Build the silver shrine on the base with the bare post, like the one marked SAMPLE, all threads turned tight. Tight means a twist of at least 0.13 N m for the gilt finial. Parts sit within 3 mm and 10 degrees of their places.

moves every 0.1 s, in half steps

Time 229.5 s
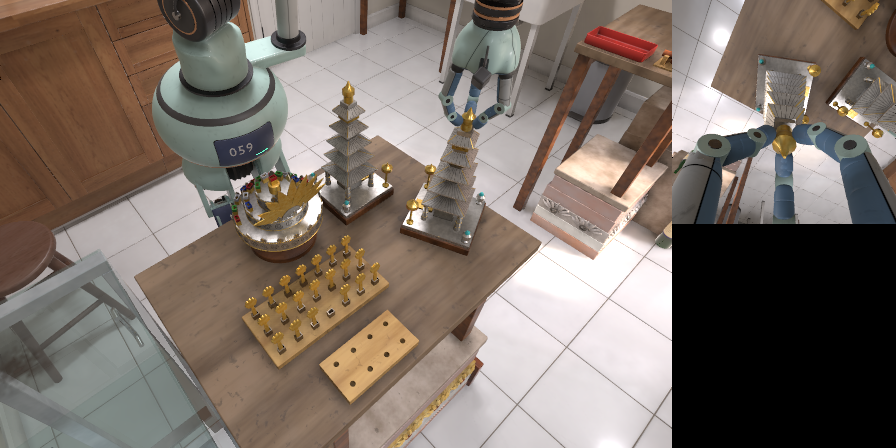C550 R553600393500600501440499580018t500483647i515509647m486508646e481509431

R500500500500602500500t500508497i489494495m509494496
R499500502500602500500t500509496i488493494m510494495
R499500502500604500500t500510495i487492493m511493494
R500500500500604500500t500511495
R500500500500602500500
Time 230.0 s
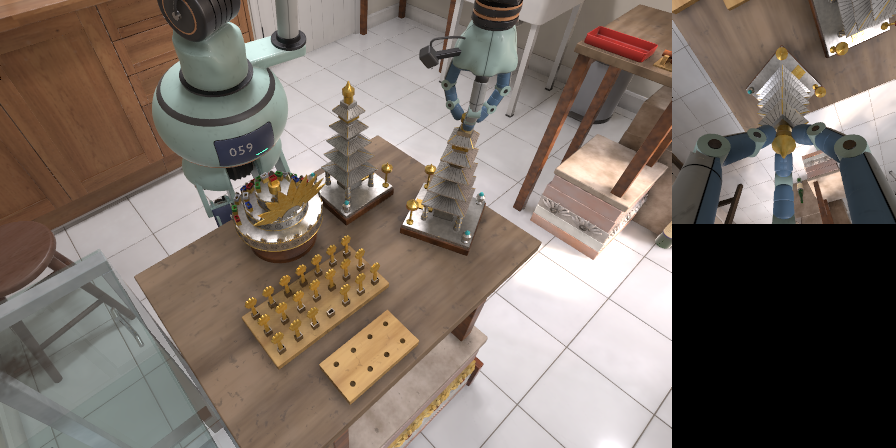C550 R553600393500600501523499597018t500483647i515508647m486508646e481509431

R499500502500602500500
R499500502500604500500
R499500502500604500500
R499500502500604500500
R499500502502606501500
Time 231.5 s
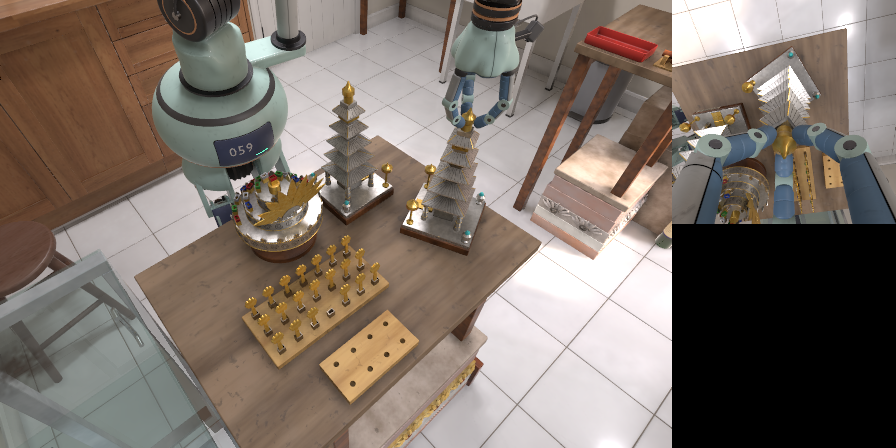C550 R553600393500600501489501401018t500483646i515509647m486508646e481509431

R502500501500604500500
R502500501500604500500
R502500501500604500500
R502500501500604500500
R502500501500602500500
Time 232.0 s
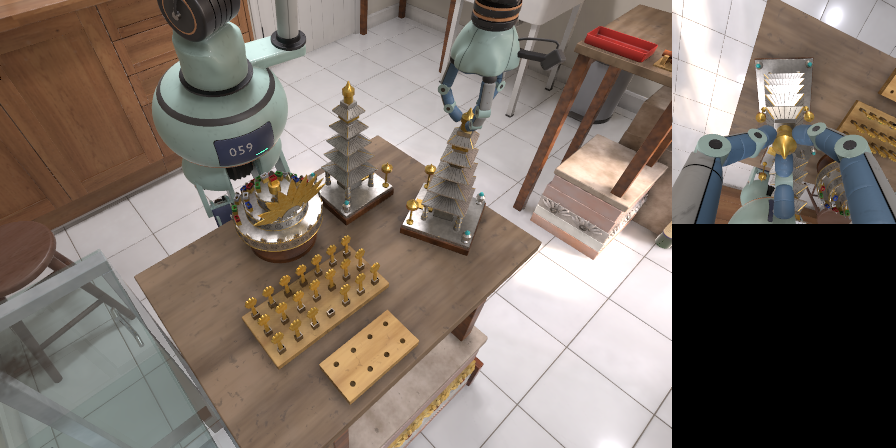C550 R553600393500600501411501454018t500483646i515509647m486508646e481509431

R502500501500604500500
R502500501500604500500
R500500500500578500500
R500498500500540500500
Rt500508496i489493494m509492495
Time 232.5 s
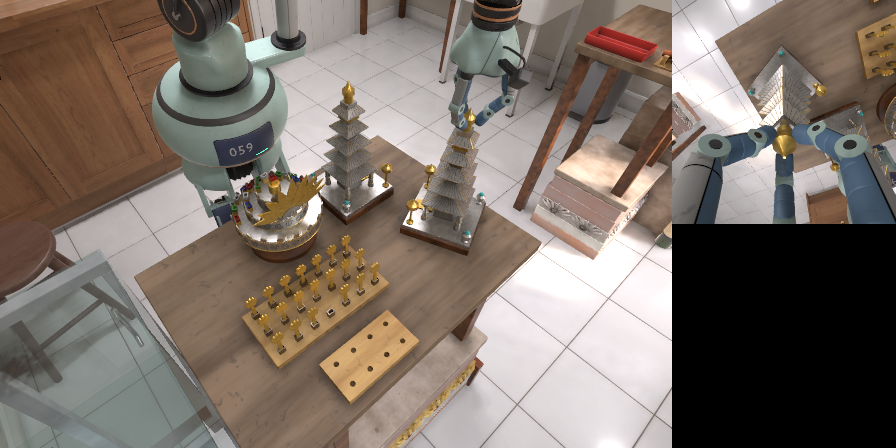C550 R553600393501600501404500528018t500483646i515508647m486509646e481509431

Rt500507497i491494496m507493496
Ri490494495m508493496
Rt500509496i488493494m509492495
Rt500506498i492496497m506495497
R500500500500496500500t500502499i497499499m502498499
R500500500500492500500t500499500i501500500m499501500
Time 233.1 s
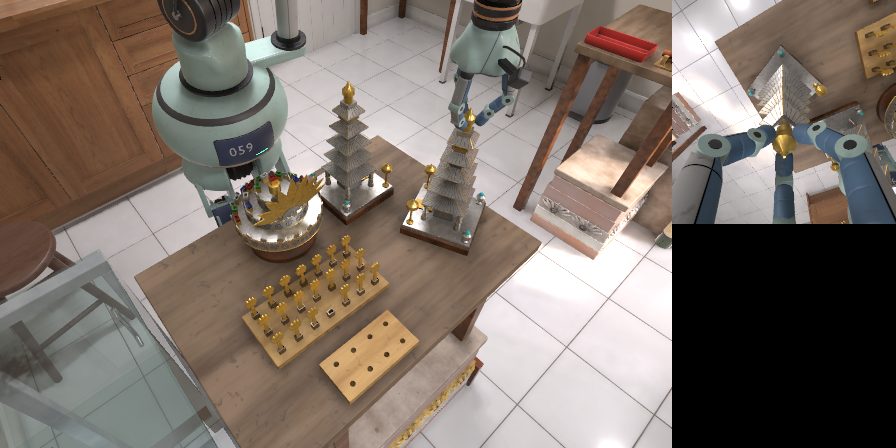C550 R553600393501600501404500527019t500483647i516509647m486509647e481509431

R500500500500490500500t500497500i503501500m497502500
R500500500500480500500t500496500i504502500m496502500
R500500500500446500500
R500500500500412500500
R500500500500396500500t500499500
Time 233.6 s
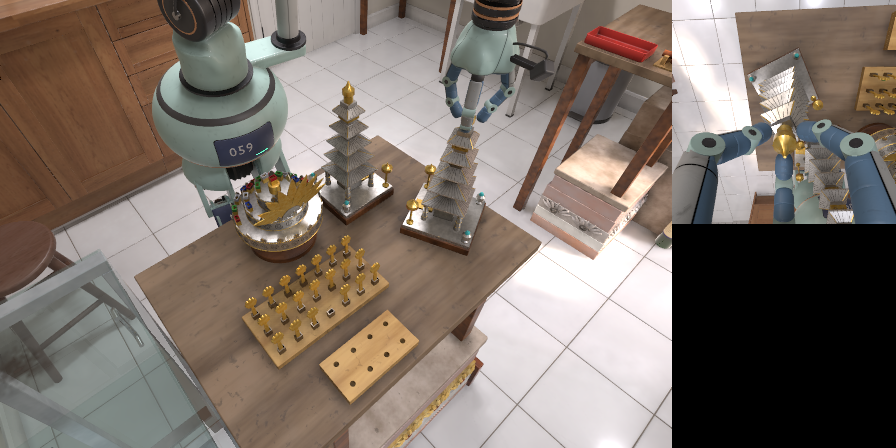C550 R553600393500600501403501476028t500478647i520511647m481511647e481509431

R500500500500392500500m499501500
R500500500500392500500
R500500500500390500500i500500499
R500500500500392500500
R500500500500392500500
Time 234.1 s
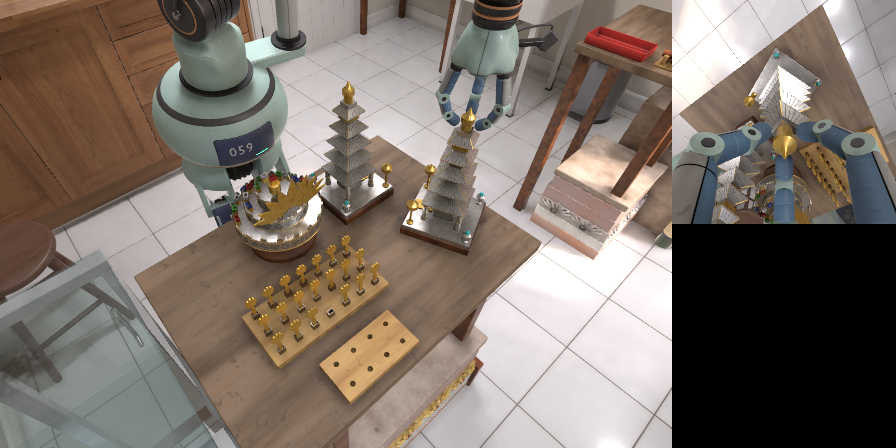C550 R553600393500600500470500405029t500478647i520511646m481512647e481509431

R500500500502390501500
R500500500502390501500
R500502500501390498500
R500500500501390498500
R500500500500390500500
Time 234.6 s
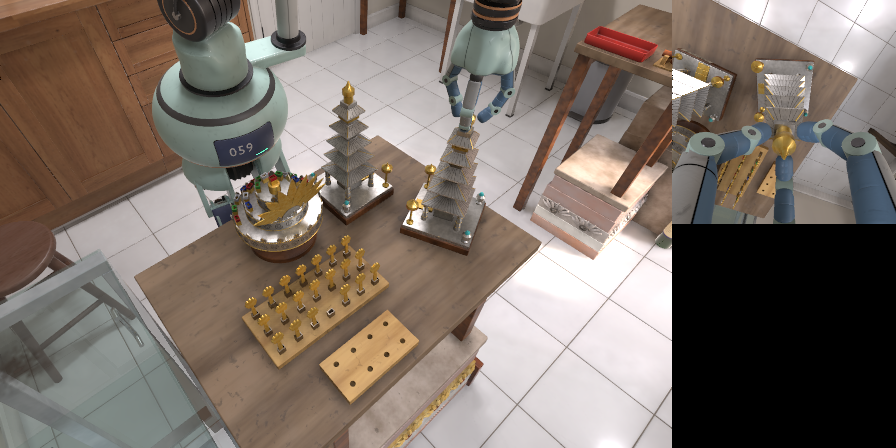C550 R553600393501600501567500426029t500478647i520511646m481512647e481508431

R500500500500390500500
R500500500500390500500
R500500500500392500500
R500500500500390500500
R500500500500392500500
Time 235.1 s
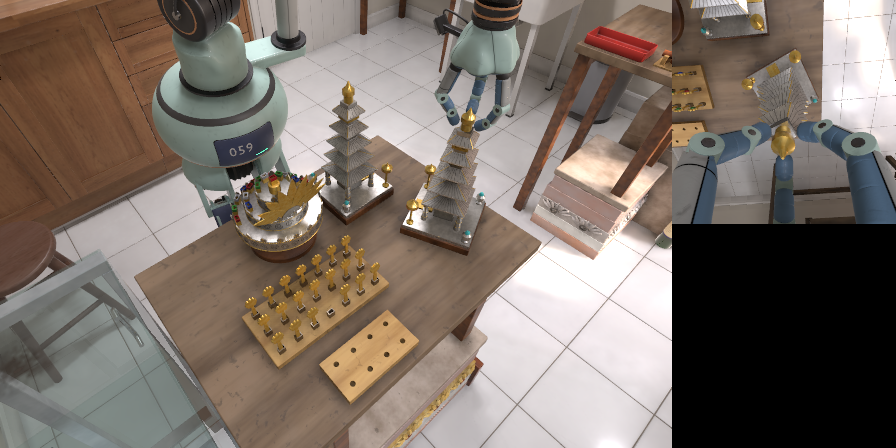C550 R553600393500600501598499520029t500478647i520511646m481512647e481509431

R500500500500392500500
R500500500500392500500
R500500500500390500500
R500500500500392500500
R500500500500392500500
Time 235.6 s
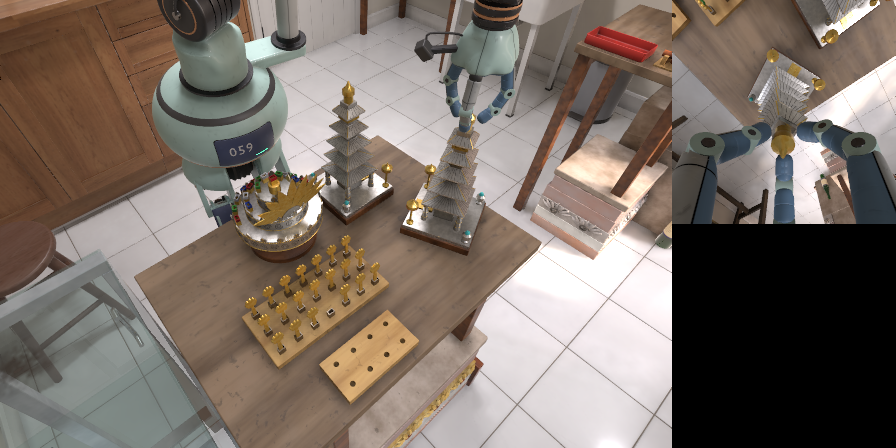C550 R553600393500600501543499590029t500478647i520511646m481512647e481509431

R500500500500390500500
R500500500501390498500
R500500500501392498500
R500500500500392500500
R500500500500398500500
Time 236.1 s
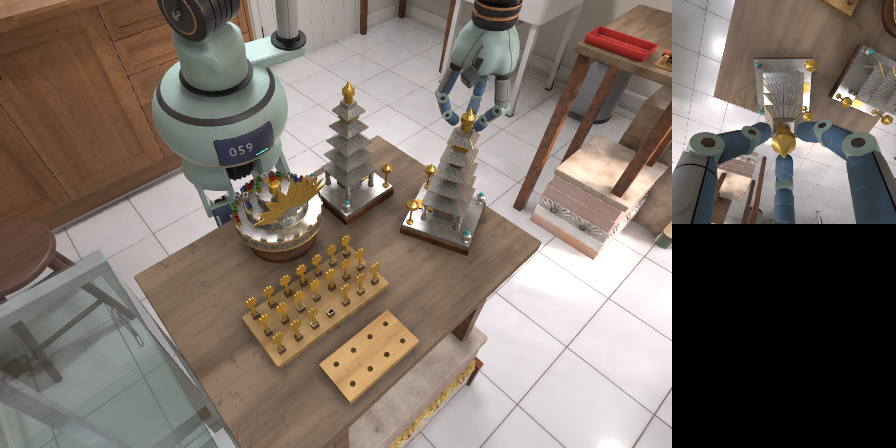C550 R553600393500600501445499583029t500478647i520511646m481512647e481509431

R500500500500436500500
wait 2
R500500500500500500500
hold
Rt500506500i496498500m504497500
R500496500
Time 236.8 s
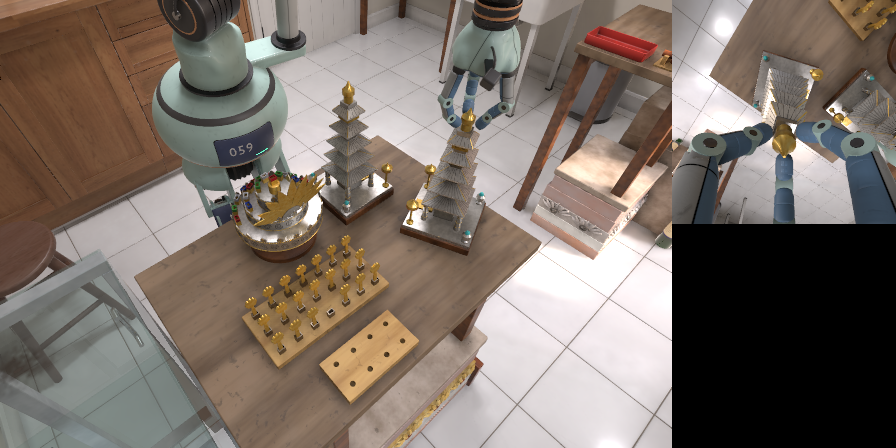C550 R553600393500600501424500565025t500481647i519510646m482510647e481509431

R500494500t500506500i496498500m504497500
R500496500t500501499i496498500m505497500
Rt500500499i498499500m505497500
Rt500505498i497499498m503498498
R500500500500506500500t500510497i491495496m508496495
R501502498500540500500t500512495i488494494m511494493
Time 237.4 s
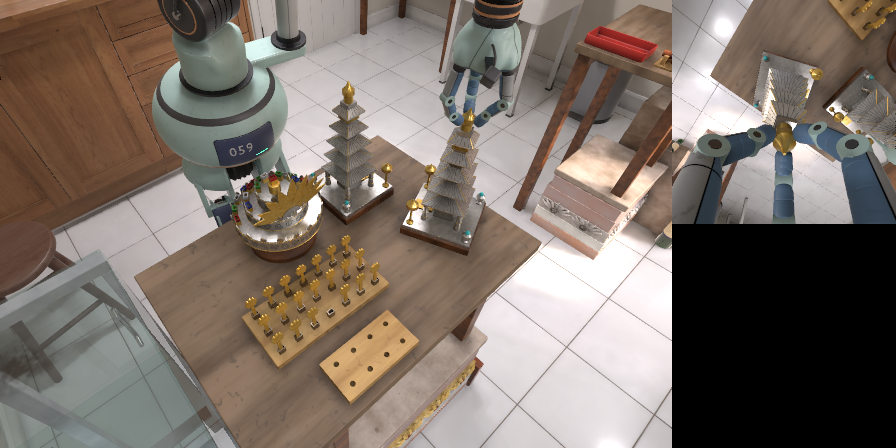C550 R553599393500600501425500566019t500483647i516509647m486508647e481509431

R500502500500578500500
R500502500500594500500t500510496i488493494m510492494
R498502501500596500500t500510496m511492494
R498502501500596500500t500512495i486492493m512491493
R499502502499594502500t500513494i484492492m514490492
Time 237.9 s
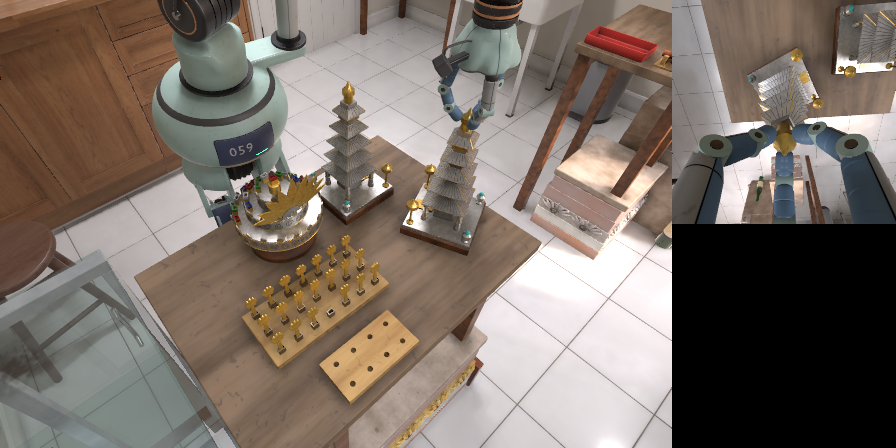C550 R553600392501600501489499599018t500483647i516508646m486508646e481508431

R499502502499596502500i484492491
R499502502500596500500
R499502502502596501500
R499502502502596501500
R499502502500594500500
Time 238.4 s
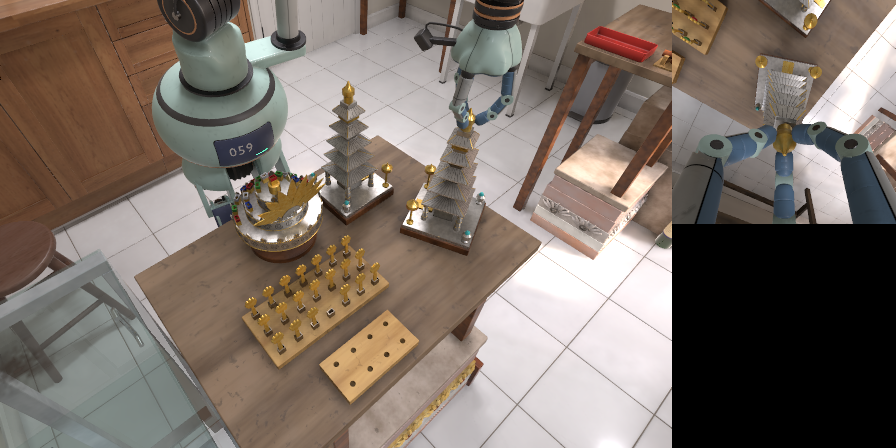C550 R553600392500600501577499563017t500484647i516508646m486508646e481509431

R499502502500586500500
R501502502500586500500
R501502502500586500500
R501502502500584500500
R501502502500586500500
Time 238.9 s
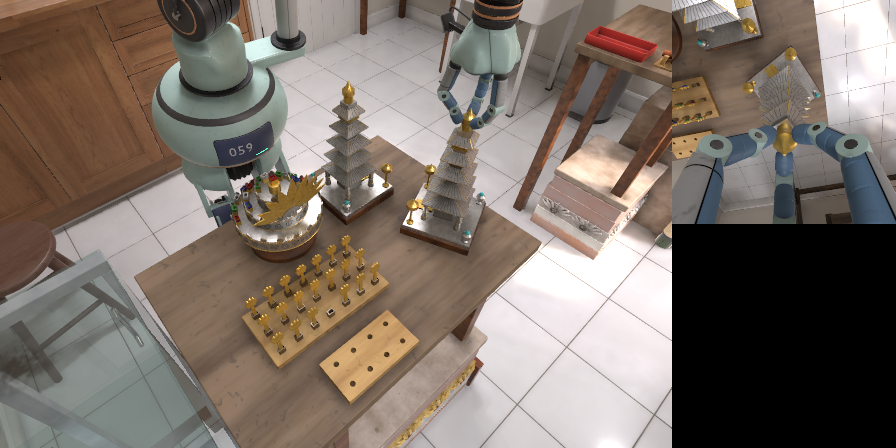C550 R553600392500600500600500496017t500484647i516508646m486508646e481509431

R501502502500584500500
R501504502500584500500
R501504502500586500500
R503504503500586500500
R503504503501584498500
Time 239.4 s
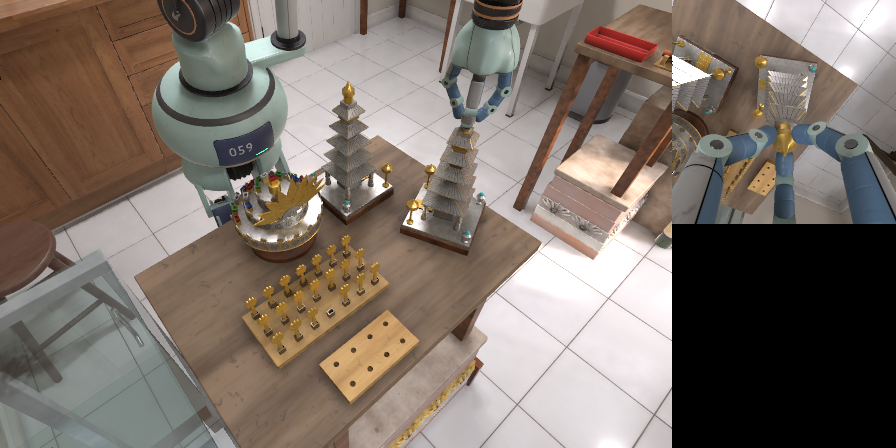C550 R553600392500600501560501420017t500484647i516508646m486508646e481509431

R504504501501584498500i484493492m513489492
R504504501500584500500
R504504501500584500500
R502504501500584500500
R502504501500586500500
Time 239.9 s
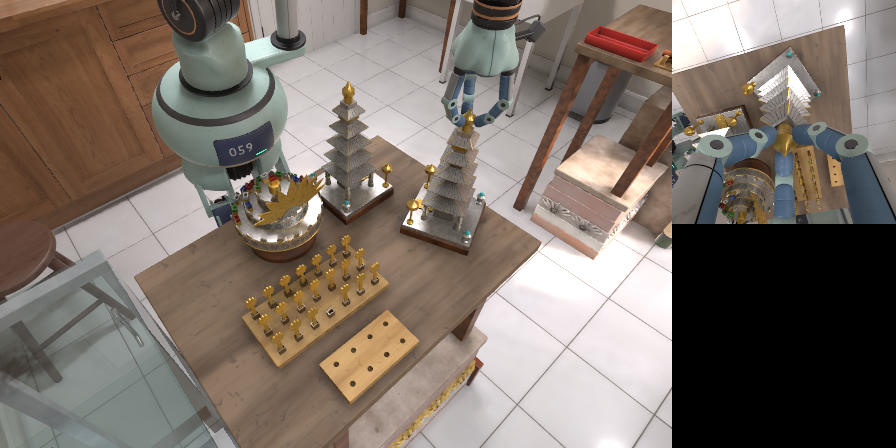C550 R553600393500600501485501401017t500484647i516508646m486508646e481509431

R504504501500586500500
R502504501500586500500
R502504499500586500500
R502504499500578500500
R502504499500548500500
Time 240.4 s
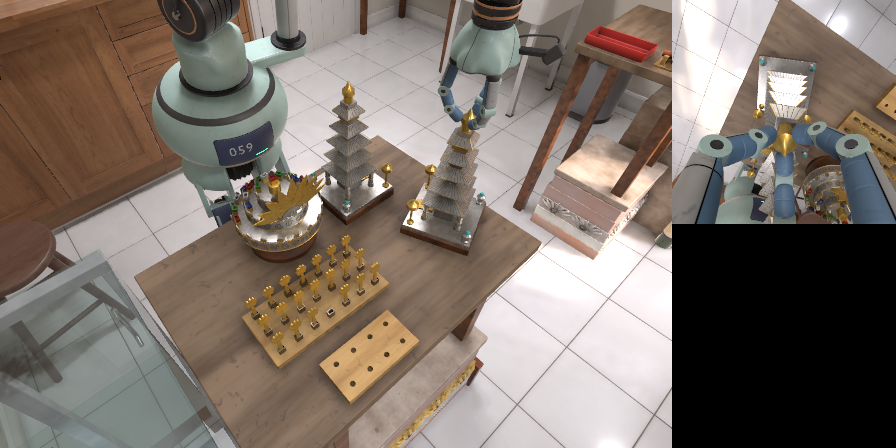C550 R553600393501600501424501435017t500484647i516508646m487508646e481509431

R502504501500518500500
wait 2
R501504498t500510496i487495494m510491494
Rt500503498i496498498m503497498
Rt500499500i501501500m499501500
Rt500497500i503502500m497502500
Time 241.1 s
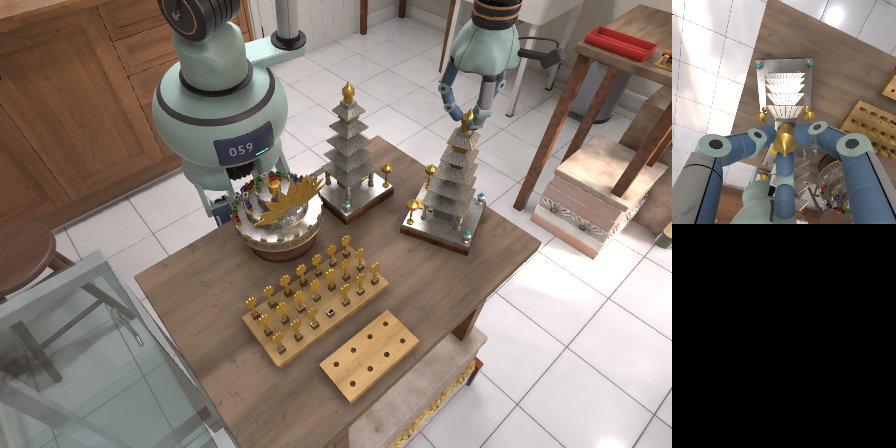C550 R553600393501600501415501447019t500483647i517509646m486509646e481509431

Rt500495500i504503500m496502500
Rt500491500i507505500m492504500
Rt500493500i504503500
Rt500496500m496502500
hold
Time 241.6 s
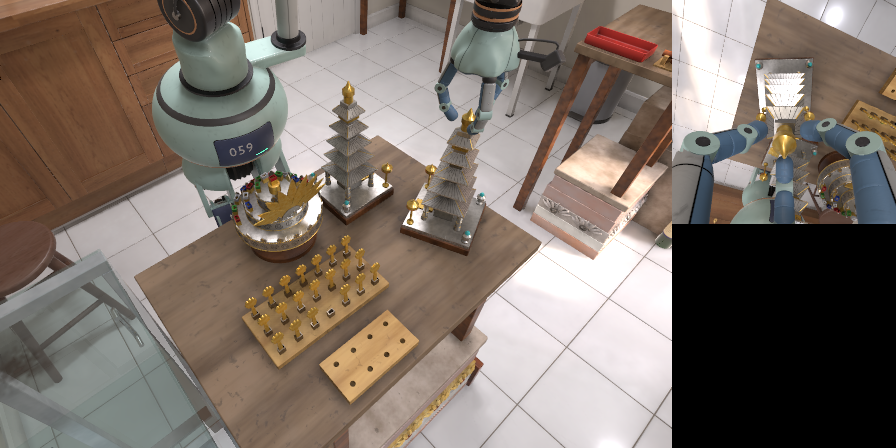C550 R553600392501600501415501447036t500474647i523513646m478513646e481509431

hold
R500498500t500506500i496498500m504497500
R500494500
Rt500506500
Rt500506500i496498500m504497500
Rt500506500i496498500m504498500
